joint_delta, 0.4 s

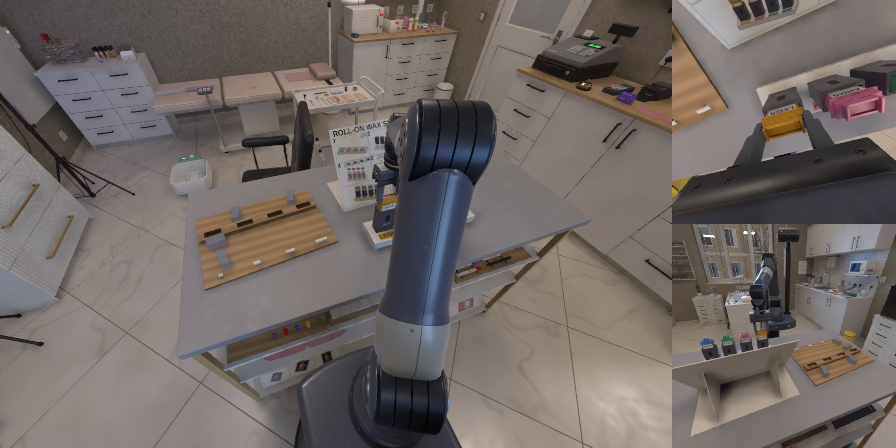R joints 25 38 71 0 71 -25, 522 -213 1051, 0 0 -100, 0 -100 0, 53. Torso joints 551. Base. Head -18 48. Camera 16 128 1575, 64 -21 -74, -32 -95 0

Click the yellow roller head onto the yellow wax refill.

R500500501500499500514
